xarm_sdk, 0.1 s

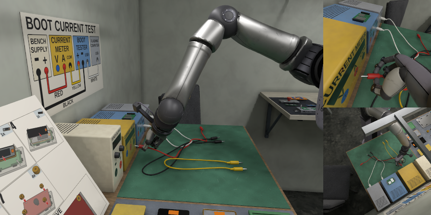R 557 -218 861, 59 -8 -80, -40 -89 -20, 0, tips 8 29 90, 18 44 91, 6 38 52, -8 37 46. Base. Camera 557 522 1200, -8 -96 -26, -100 8 -1
arm.set_servo_cartesian([557.4, -217.6, 861.3, -165.8, -33.9, -32.0])
arm.set_gripper_position(0)
arm.move_thumb(8.0, 28.7, 89.8)
arm.move_index(18.4, 43.8, 91.1)
arm.move_middle(5.7, 38.4, 52.0)
arm.move_ring(-8.4, 36.8, 46.0)
base.move(0.0, 0.0, 0.0)

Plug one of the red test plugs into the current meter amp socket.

arm.set_servo_cartesian([561.0, -219.4, 864.0, -163.5, -37.7, -38.3])
arm.move_thumb(12.9, 37.5, 86.4)
arm.move_index(17.3, 36.5, 85.9)
arm.move_middle(5.7, 38.5, 52.0)
arm.move_ring(-8.4, 36.9, 46.0)
